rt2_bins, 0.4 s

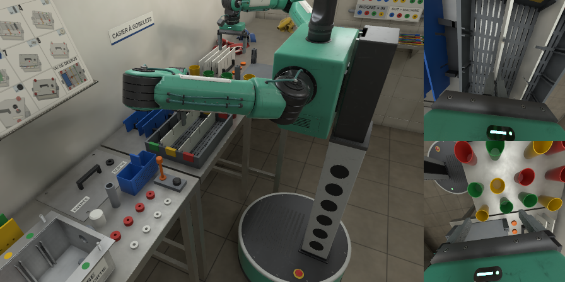R 475 -241 1108, -1 0 -100, 100 5 -1, 110. L 516 161 925, 0 0 -100, -100 -4 0, 4. Base. Camera -105 993 1618, 40 -68 -61, -88 -48 -4

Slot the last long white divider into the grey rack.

0 128 128 128 128 128 128 0 128 128 121 128 128 128 255 128 128 128
